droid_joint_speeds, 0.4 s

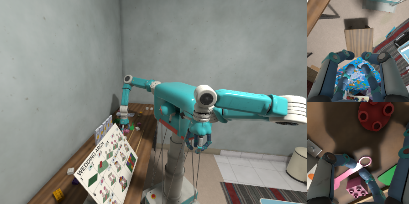R joints 68 85 -115 120 -116 39 93, 293 -420 0, 2 3 -100, -82 57 -1, 11, tips 0 -12 111, 95 0 109, 0 12 111, -91 0 112. L joints 60 113 -37 128 -60 95 -89, 285 412 359, 0 0 -100, -62 -79 0, 23, tips 0 18 123, 18 0 123, 0 -18 123, -18 0 123. Torso joints 449. Base. Camera 680 721 710, -49 -80 -33, -86 51 3

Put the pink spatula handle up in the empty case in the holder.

[0.16, 0.25, 0.05, 0.22, 0.16, 0.21, -0.13, 1.00, 0.000, 0.004, -0.002, -0.012, 0.000, 0.010, 0.000, -0.006, -0.004, 0.006, 0.000, 0.004, 0.00, 0.00, 0.00, 0.00, 0.00, 0.00, 0.00, 0.82, 0.000, 0.000, 0.000, 0.000, 0.000, 0.000, 0.000, 0.000, 0.000, 0.000, 0.000, 0.000, 0.000, 0.000, 0.000, 0.000]
